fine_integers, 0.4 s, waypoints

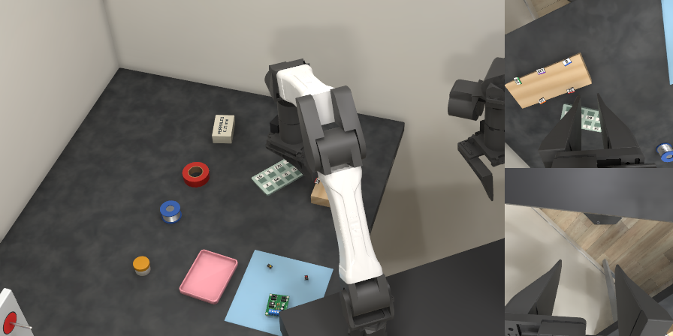R 235 -77 910, -11 -6 -99, -1 100 -6, 75. L 445 253 878, -2 -1 -100, -59 81 0, 23. Camera -657 665 2192, 65 -17 -74, -32 -95 -7
23485,-7668,90955,71,-30332,888,7500,44523,25281,87770,9609,-29646,85,2319

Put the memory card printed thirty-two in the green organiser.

22489,-8999,91040,77,-30361,831,7500,48797,24305,84138,12422,-28861,407,2319
